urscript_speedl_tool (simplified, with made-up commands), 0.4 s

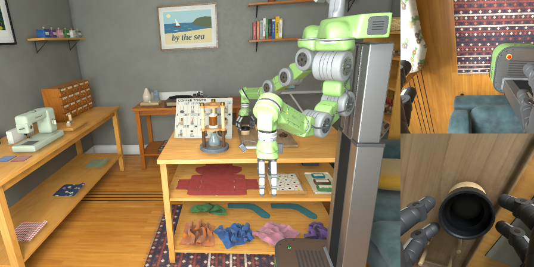R 295 632 2057, 0 100 0, -94 0 -33, 73, tips 19 -45 147, 18 44 146, -18 44 147, -18 -44 147. L 198 466 892, -1 100 0, 14 0 99, 126, tips 18 74 147, 18 -74 147, -18 -74 147, -18 74 147. Base. Camera 685, -2 31 95, 100 5 0

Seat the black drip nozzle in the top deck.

right: speedl(in_tool([0.001, -0.003, 0.003, 0.00, 0.00, 0.00]), a=5)
right: rq_move(123)
right: set_thumb([0.000, 0.016, 0.001])
right: set_index([0.000, -0.014, 0.000])
right: set_middle([0.000, -0.014, 0.000])
right: set_ring([0.000, 0.015, 0.000])
left: speedl(in_tool([0.000, 0.000, 0.000, 0.00, 0.00, 0.00]), a=5)
left: rq_move(0)
left: set_thumb([0.000, 0.000, 0.000])
left: set_index([0.000, 0.000, 0.000])
left: set_middle([0.000, 0.000, 0.000])
left: set_ring([0.000, 0.000, 0.000])
set_base([0.000, 0.000, 0.000])
